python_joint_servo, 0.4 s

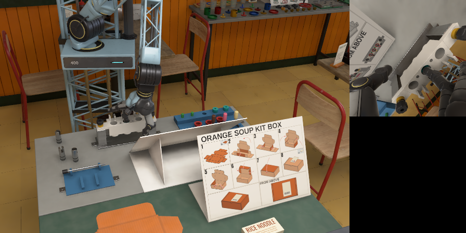R joints -57 43 -36 114 24 48 137, 533 232 896, -18 -20 -96, -62 -74 27, 80, tips 0 -52 176, 30 124 157, 0 51 178, -30 125 157. Torso joints 527. Base. Camera 1815 248 1786, -83 10 -55, 9 100 3
arm.servo_j([-1.000, 0.743, -0.632, 1.990, 0.425, 0.830, 2.386])
arm.gripper.move(0.080)
arm.move_thumb(0.000, -0.052, 0.176)
arm.move_index(0.030, 0.124, 0.157)
arm.move_middle(0.000, 0.051, 0.178)
arm.move_ring(-0.030, 0.125, 0.157)
torso.move(0.527)
base.move(0.000, 0.000, 0.000)

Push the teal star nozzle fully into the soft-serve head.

arm.servo_j([-1.001, 0.745, -0.631, 1.990, 0.427, 0.827, 2.387])
arm.move_thumb(0.000, -0.053, 0.176)
arm.move_index(0.030, 0.125, 0.157)
arm.move_middle(0.000, 0.050, 0.178)
arm.move_ring(-0.030, 0.124, 0.157)
